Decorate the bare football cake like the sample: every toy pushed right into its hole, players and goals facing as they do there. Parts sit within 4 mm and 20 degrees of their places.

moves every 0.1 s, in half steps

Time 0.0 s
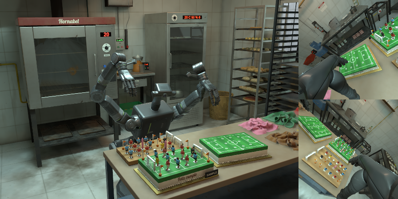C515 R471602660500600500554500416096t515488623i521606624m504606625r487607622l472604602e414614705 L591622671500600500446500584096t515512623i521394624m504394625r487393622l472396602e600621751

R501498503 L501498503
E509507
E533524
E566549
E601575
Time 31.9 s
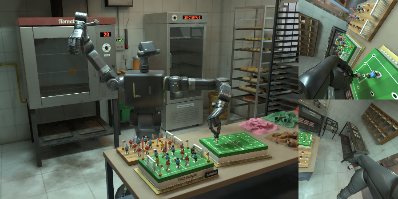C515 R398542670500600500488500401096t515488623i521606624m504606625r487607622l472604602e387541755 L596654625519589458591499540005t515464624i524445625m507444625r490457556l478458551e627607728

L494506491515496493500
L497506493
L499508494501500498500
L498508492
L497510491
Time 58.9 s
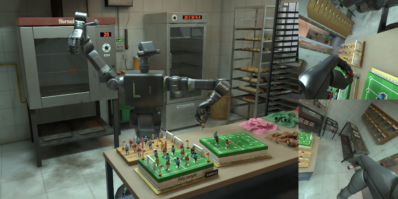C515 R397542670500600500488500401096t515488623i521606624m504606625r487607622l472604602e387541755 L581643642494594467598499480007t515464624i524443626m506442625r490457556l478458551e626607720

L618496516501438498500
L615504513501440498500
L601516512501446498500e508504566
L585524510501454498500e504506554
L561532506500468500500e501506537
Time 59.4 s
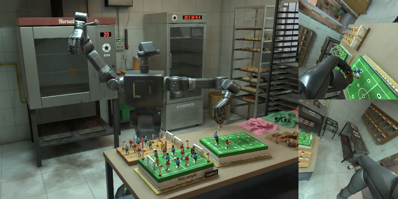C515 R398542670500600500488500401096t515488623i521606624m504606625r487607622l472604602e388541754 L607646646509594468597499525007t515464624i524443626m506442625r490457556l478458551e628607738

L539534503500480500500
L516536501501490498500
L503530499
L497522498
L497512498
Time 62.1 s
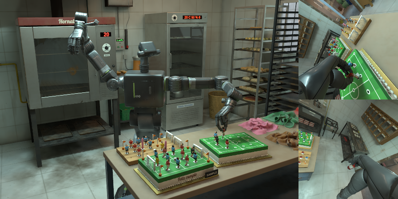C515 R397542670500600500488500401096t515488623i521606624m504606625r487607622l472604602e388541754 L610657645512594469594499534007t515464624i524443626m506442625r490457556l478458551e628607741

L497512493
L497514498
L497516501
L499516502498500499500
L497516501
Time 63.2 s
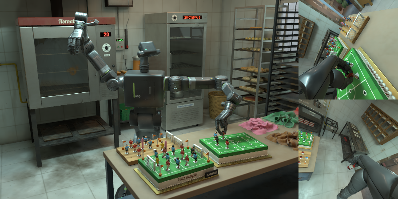C515 R397542670500600500488500401096t515488623i521606624m504606625r487607622l472604602e388541754 L610663645512594468594499534007t515464624i524443626m506442625r490457556l478458551e628607741

L497496498t499500500i500501500m500501500
Lt500501500i500499500m500499500
Lt500501500i500498500m500498500
Lt500501500i500497500m500497500
L498496499t500502500i500497500m500497500
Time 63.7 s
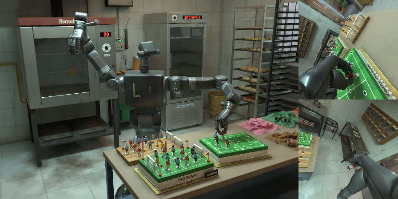C515 R397542670500600500488500401096t515488623i521606624m504606625r487607622l472604602e388541754 L610662645512594468594499534012t514467625i524440626m506439625r490457556l478458551e628607741

L498490499t501508500i500491500m500492500r500501504l501502502
L498482499t501509500i500490500m500491500l500501503
L498472499r500502507l500502506
L494466498
L480462498502494501500r500499503l500500503
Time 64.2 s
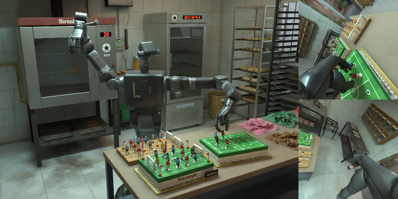C515 R398542670500600500488500401096t515488623i521606624m504606625r487607622l472604602e388541754 L610658645512594468594499534031t515476625i524430626m506430625r490459563l478461557e628607741

L456462497504486501500r500500502l501500502
L419466495506474502500r500500502
L385472494509466504500r500501502
L366478493508462506500l500500501
L364482493510458507500
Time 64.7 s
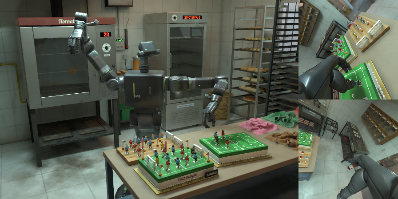C515 R397542670500600500488500401096t515488623i521606624m504606625r487607622l472604602e388541754 L587650644516596477583499555031t515476625i524430626m506430625r490459566l479461559e628606739

L365488495507458507500
L368492494509458508500
L368496494508458510500
L366498493508456510500e475508385
L368502494506456509500e461504373
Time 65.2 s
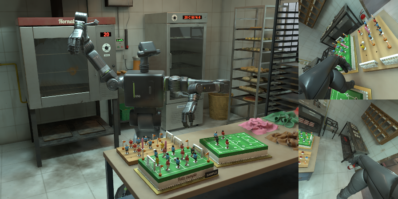C515 R397542670500600500488500401096t515488623i521606624m504606625r487607622l472604602e387541755 L556649644516598490559499580031t515476625i524430626m506430625r490459566l479461559e625608719

L368504494503458509500e447502366
L370510495505458511500
L370510495505458511500
L369512497505456511500
L373518498502458511500
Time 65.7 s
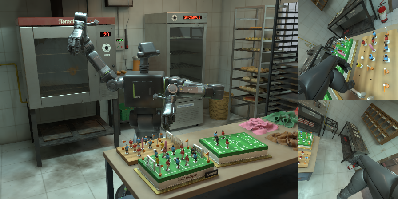C515 R397542670500600500488500401096t515488623i521606624m504606625r487607622l472604602e388542754 L524652643510599498528499596031t515476625i524430626m506430625r490459566l479461559e607609686

L399522498502468508500
L430524500501478506500
L468526500501488503500
L490530500
L502536501
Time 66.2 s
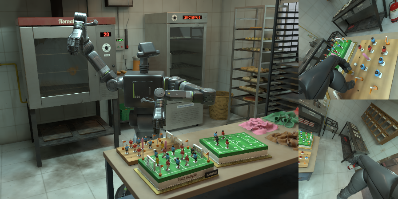C515 R397542670500600500488500401096t515488623i521606624m504606625r487607622l472604602e388542754 L512659643507600499514500599031t515476625i524430626m506430625r490459566l479461559e591614672

L502536501
L502536501e504512505
L500530500
L500522500
L502514501
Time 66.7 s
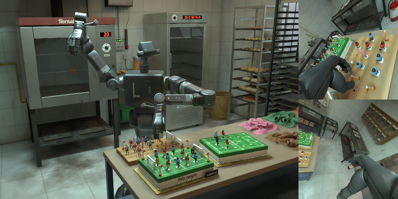C515 R397542670500600500488500401096t515488623i521606624m504606625r487607622l472604602e387541755 L511666643507600499515500599031t515476625i524430626m506430625r490459566l479461559e591617673

hold
hold
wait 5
L503500502
hold
hold
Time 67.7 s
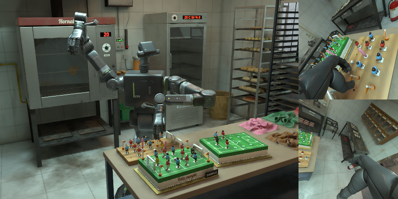C515 R397542670500600500488500401096t515488623i521606624m504606625r487607622l472604602e387541755 L512667643507600499515500599031t515476625i524430626m506430625r490459566l479461559e592617673

hold
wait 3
L499526502t500494500i500507500m500505500
L498554503
L498566503t500494500i500507500m500505500
L500556500499502502500t500495500i500507500m500505500
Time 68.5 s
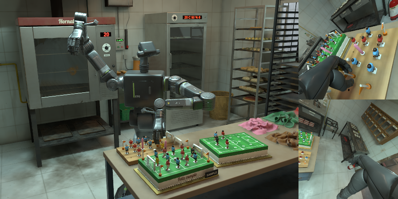C515 R397542670500600500488500401096t515488623i521606624m504606625r487607622l472604602e387541755 L512676644507600499515500599019t515470625i524437626m506435625r490459566l479461559e591622674

L502536501t500496500i500507500m500505500
L502518501t500495500i500507499m500505500
Lt500495500i500508499m500505500
Lt500495500i500502500m500505500
L502500501t500500499m500505500
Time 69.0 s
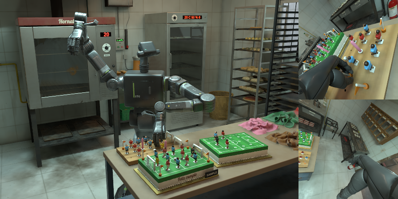C515 R397542670500600500488500401096t515488623i521606624m504606625r487607622l472604602e387541755 L511680644506600499516500599007t515465625i525444626m506442626r490459566l479461559e592625675

Lt500497499i499503499m500501499
Lt500493498i498506498m500502498r500500499l500500499
Lt501490498i498507498m500503498r500500497l501500497
Lt501490497m500504498
Lr500500497
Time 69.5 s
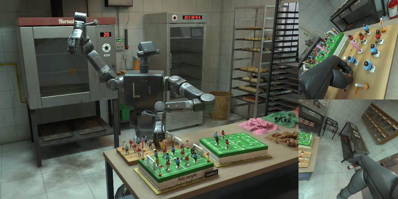C515 R397542670500600500488500401096t515488623i521606624m504606625r487607622l472604602e387541755 L511680644506600499516500599005t515464625i524444626m507442625r490459563l479461557e592625675

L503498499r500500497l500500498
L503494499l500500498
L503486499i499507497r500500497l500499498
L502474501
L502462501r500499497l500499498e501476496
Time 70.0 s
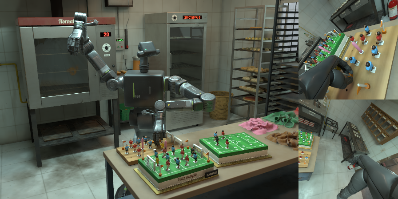C515 R397542670500600500488500401096t515488623i521606624m504606625r487607622l472604602e387541755 L512677644506600499516500599005t515464624i525445626m507443625r490460559l479460554e592624675

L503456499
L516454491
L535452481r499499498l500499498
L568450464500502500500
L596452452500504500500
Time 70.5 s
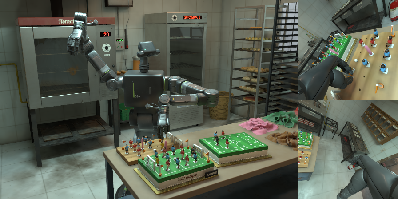C515 R397543670500600500488500401096t515488623i521606624m504606625r487607622l472604602e387541755 L520666639507600499516500599004t515464624i524447625m507442625r490458556l478458551e598617678

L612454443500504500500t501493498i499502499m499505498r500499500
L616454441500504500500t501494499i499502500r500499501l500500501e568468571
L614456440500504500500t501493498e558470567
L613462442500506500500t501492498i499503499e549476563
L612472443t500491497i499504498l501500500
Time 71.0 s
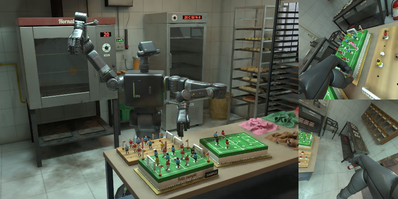C515 R397542670500600500488500401096t515488623i521606624m504606625r487607622l472604602e387541755 L548656625506600499520500598004t516464624i524447626m506442625r490457557l478458552e613610694

L613476442498504499500m500506498r500500499
L613484442498504499500l500500499
L612492443498506499500l500500499
L613500442
L611508441498504499500
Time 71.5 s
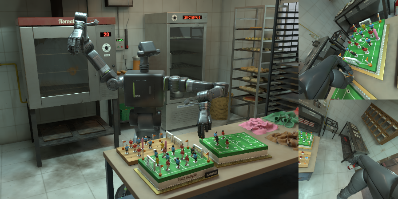C515 R397542670500600500488500401096t515488623i521606624m504606625r487607622l472604602e387541755 L575654611506600498524500597004t515463624i524447625m506442626r490457556l478458551e618609702

L610514442500504500500
L606516444500506500500
L584518456e494500488
L558518469
L529516483
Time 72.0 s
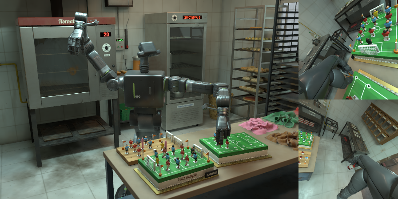C515 R397542670500600500488500401096t515488623i521606624m504606625r487607622l472604602e388541754 L596658600506600499526500596004t515463624i524447625m506442626r490457556l478458551e617610700

L508514496t499493498i499502499
L499512502t499495499i499502500m500505498r500500501l501500501
L499508502
Ll501501501
Lt500494498r500500501l500501501
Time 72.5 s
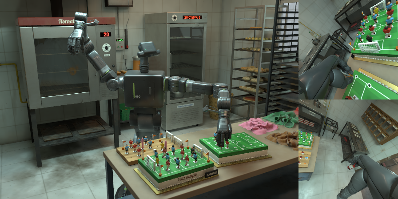C515 R397542670500600500488500401096t515488623i521606624m504606625r487607622l472604602e388541754 L596661600506600498526500596005t515464625i524447626m506442626r490458557l479459552e617611699

hold
hold
hold
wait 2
L496496502
hold
